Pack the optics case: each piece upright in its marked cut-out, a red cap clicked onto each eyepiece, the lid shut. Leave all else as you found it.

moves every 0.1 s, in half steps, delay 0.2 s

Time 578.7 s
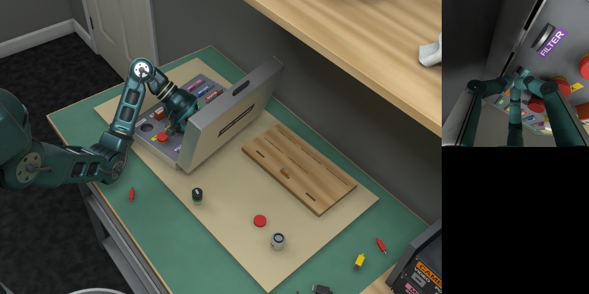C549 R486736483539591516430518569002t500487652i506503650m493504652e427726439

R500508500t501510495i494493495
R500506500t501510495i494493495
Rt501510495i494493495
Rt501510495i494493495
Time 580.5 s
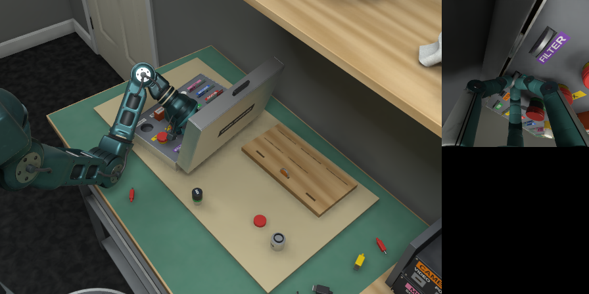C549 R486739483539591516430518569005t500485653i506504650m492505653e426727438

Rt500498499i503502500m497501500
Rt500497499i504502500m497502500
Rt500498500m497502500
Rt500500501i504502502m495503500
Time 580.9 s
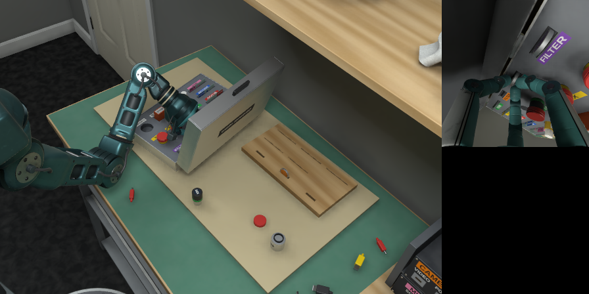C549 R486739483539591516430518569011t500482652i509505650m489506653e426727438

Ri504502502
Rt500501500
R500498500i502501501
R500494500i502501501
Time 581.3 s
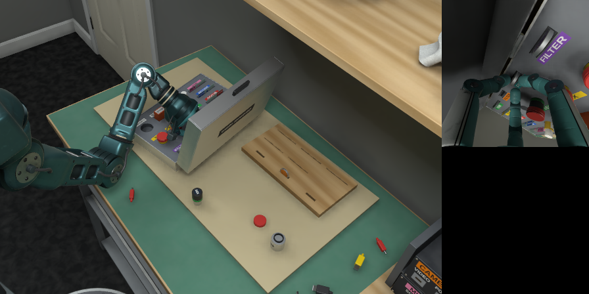C549 R486739483539591516430518569017t500482653i514508651m485509653e426727438

R500486500
R500480500
R500478500
R500482500
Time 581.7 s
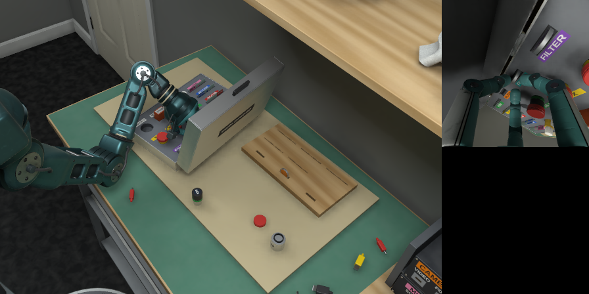C549 R486737483539591516430518569019t500483652i515509652m484509653e427726439

R500490500
hold
hold
R512480508508508494500m501500500
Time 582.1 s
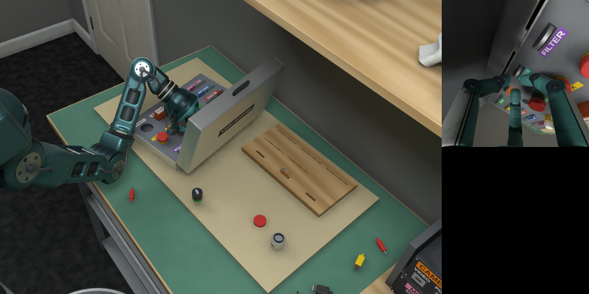C549 R486734483539591516430518569019t500483652i515509652m484509653e427725440

R525458517519518489500t500503499i496498498m505497498
R541436528529526483500t500501500i499499500m501499500
R550422533538530477500t500502499i497498499m504498498
R558410538543536474500t500499501i501501501m499501501
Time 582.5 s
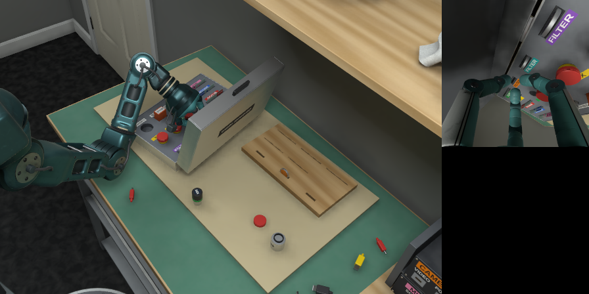C549 R491727487547586522439513578014t500484652i513508651m487507652e429722443

R562402540548538474500
R564400541550540474500m498501501
R565402537552542475500
R567406532553542476500
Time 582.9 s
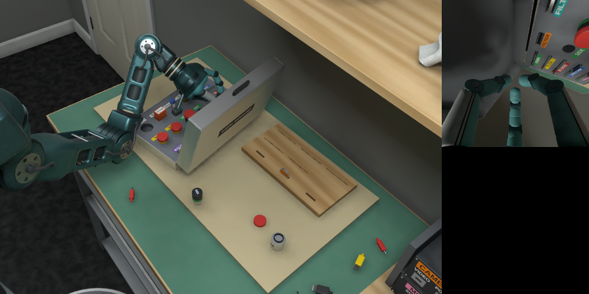C549 R504707495568566531463494593016t500483653i514508652m486508652e434712450

R568410525555542480500
R568420516554542485500
R567430507555544486500
R569444498555544491500
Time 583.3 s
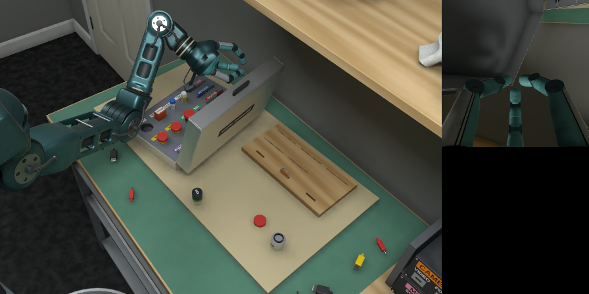C549 R518688500585544529488462592016t500483653i514508652m486508653e441698456

R567456488557542494500
R565470478557542501500
R561482471558542503500
R556490464557542505500
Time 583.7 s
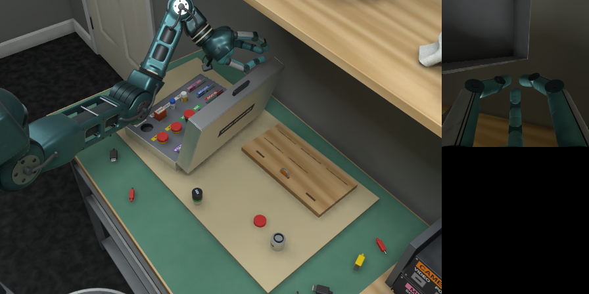C549 R532678498594531515512430570016t500483653i514508652m486508653e449685457

R550496460556542508500
R545502458555542511500
R541508455555542511500
R536514453553544511500
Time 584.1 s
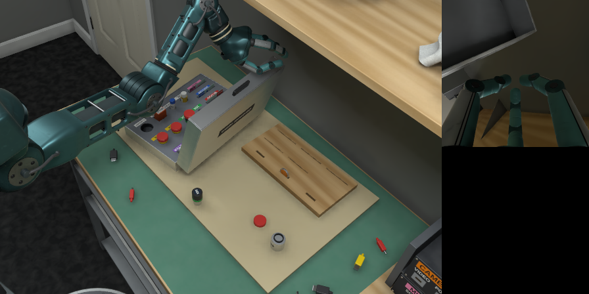C549 R543678490594533499532411531016t500483653i514508652m486508653e457676453

R532520453553546511500
R528524455551548512500
R524530456550548513500
R520534461548548514500
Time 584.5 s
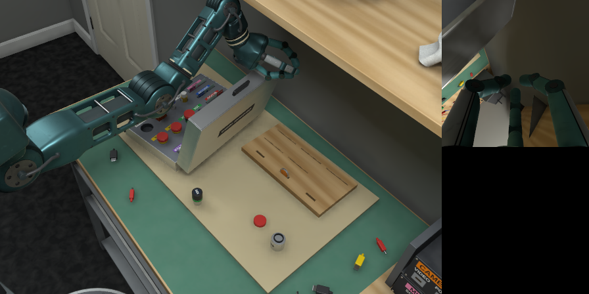C549 R549682480588544484542411484016t500483653i514508652m486508653e464673447

R514540463547550516500
R510544463544552515500
R508548464544554515500
R505554467542554516500
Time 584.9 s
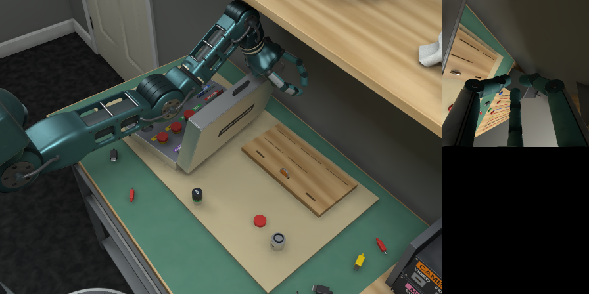C549 R552690472574560471537427443016t500483653i514508652m486508653e469671442

R503552468540554517500
R501554467541554519500
R501556467539556520500
R501558469538556520500
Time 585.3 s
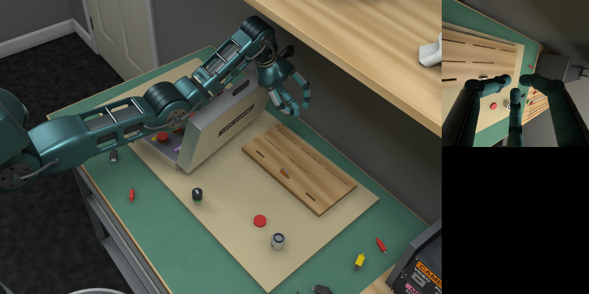C549 R552702465553578467516452414016t500483653i514508652m486508653e473673435

R500558470538556520500
R498558470538556520500
R496558471537556523500
R496556471536554526500
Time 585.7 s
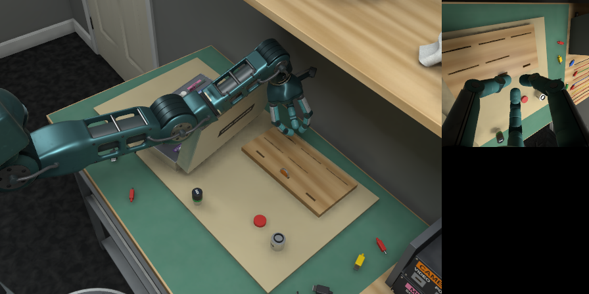C549 R552714459528592473484477404016t500483653i514508652m486508653e476676428

R496556471536554526500
R495556474536554526500
R494556476534554527500
R495548478531550526500
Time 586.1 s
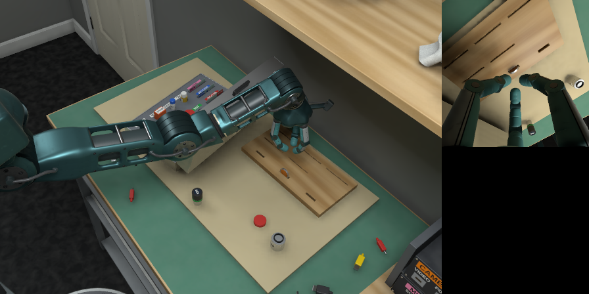C549 R550726453503600492450494414016t500483653i514508652m486508653e479681420

R495544483529546522500
R497538488522534514500
R499532492513520510500
R499518498
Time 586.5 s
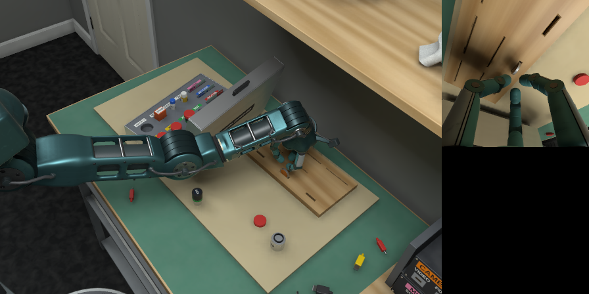C549 R549735450488598513426500433016t500483653i514508652m486508653e480688412

R500508500501502502500
hold
hold
R500504500
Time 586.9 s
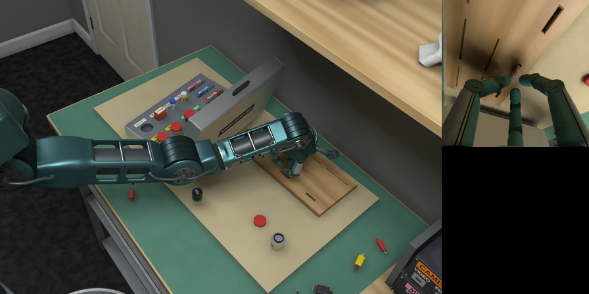C549 R548738450486598516423500436016t500483653i514508652m486508653e480688412

R501510502
R499518503
R501522502
R500526500
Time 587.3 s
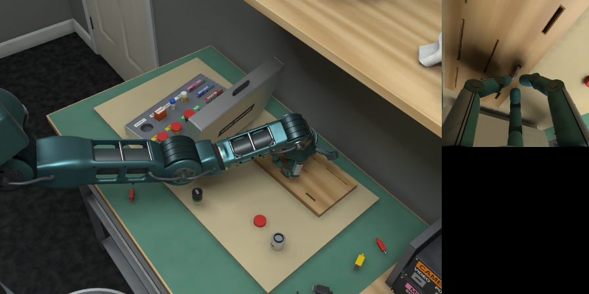C549 R549740451487598516423500436016t500483653i514508652m486508653e480688412

R500524500
R499518498
R500512500
R500506500
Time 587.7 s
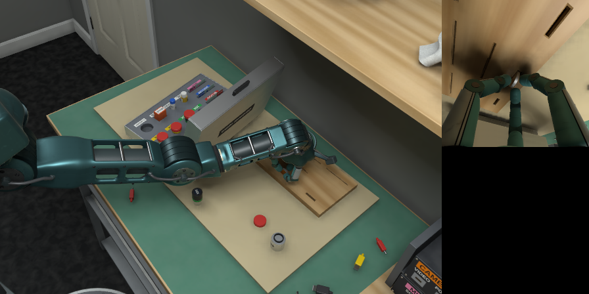C549 R549744451486598516424500436016t500483653i514508652m486508653e479689412

hold
hold
Rt500506500i496498500m504497500
hold
Rt500506500i496498500m505497500
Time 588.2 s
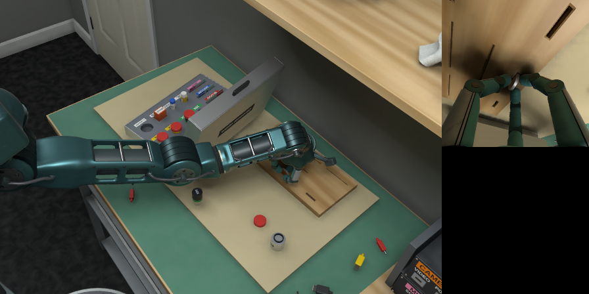C549 R549745451487598516424500436016t500483653i514508652m486508653e479689412

Rt500501500i496497500m501500500
Rt500500499i495497500
Ri494497499
Ri494496499
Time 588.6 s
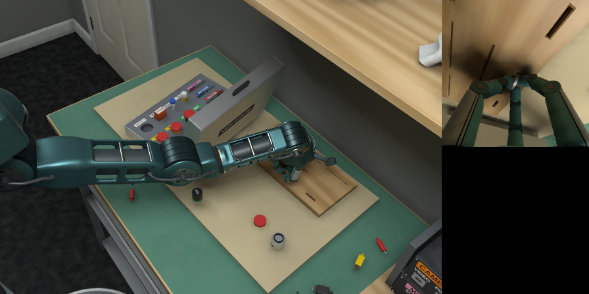C549 R549745450487598516424500436009t500487654i511506653m489507653e479689412

Rt500505498i496497497m504498498
Rt500508497i492495495m508495496
Rt500511495i488493492m512493493
R500498500m510494494
